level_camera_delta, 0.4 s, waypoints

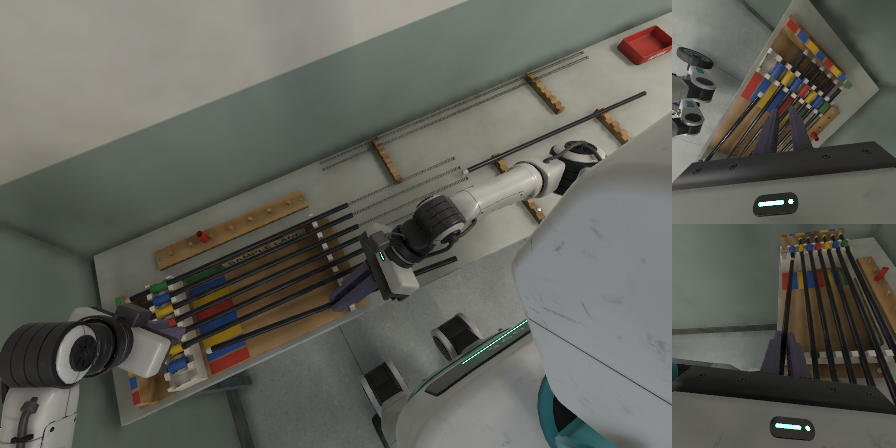R -50 685 120, -65 67 -36, -31 20 93, 11. L -338 606 59, -8 98 18, -93 -14 34, 19. Base. Camera 775, -7 92 38, 100 8 0

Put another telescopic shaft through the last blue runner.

R479508493500500500489 L500500500500500500500
